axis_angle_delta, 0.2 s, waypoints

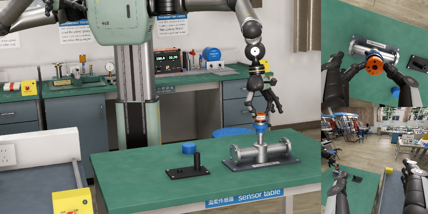R 508 -77 1427, 68 67 -29, 71 -70 7, 126, tips 0 -75 145, 23 74 147, 0 74 147, -23 74 147. L 467 659 1002, 11 9 -99, 63 -78 0, 38, tips 0 29 145, 23 -78 145, 0 -26 146, -23 -78 145. Base. Camera 2204 686 1437, -95 -23 -23, -22 97 -5

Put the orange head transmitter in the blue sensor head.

right rotation: 0.99 -0.09 0.11 0.2
left position: 0.1 0.0 -1.8; rotation: 0.63 -0.77 -0.06 0.2; gripper: 2.3; thumb: 0.0 -1.3 -0.4; index: 0.0 -0.1 0.0; middle: 0.0 2.0 -0.6; ring: 0.0 0.0 0.0
base: 0.0 0.0 0.0
